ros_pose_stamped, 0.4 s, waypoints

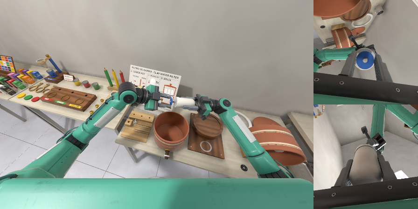R 497 -141 373, -1 99 15, -100 -2 3, 49. L 498 -59 382, 22 -85 -48, 86 -6 50, 36. Base. Head 0 48. Camera 134 -1 768, 67 0 -75, 0 -100 0
right_pose: {position: {x: 0.4974, y: -0.1414, z: 0.3734}, orientation: {x: -0.457, y: 0.465, z: 0.549, w: 0.523}}
right_gripper: {position: 0.0492}
left_pose: {position: {x: 0.4979, y: -0.0594, z: 0.3821}, orientation: {x: 0.706, y: 0.491, z: -0.179, w: 0.478}}
left_gripper: {position: 0.0363}
base: {forward: 0.0000, left: 0.0000, turn_left: 0.000}
head: {pan: 0.000, tilt: 0.838}

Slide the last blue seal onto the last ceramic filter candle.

right_pose: {position: {x: 0.4973, y: -0.1412, z: 0.3739}, orientation: {x: -0.457, y: 0.465, z: 0.549, w: 0.523}}
right_gripper: {position: 0.0390}
left_pose: {position: {x: 0.4974, y: -0.0628, z: 0.3813}, orientation: {x: 0.706, y: 0.491, z: -0.179, w: 0.477}}
left_gripper: {position: 0.0323}
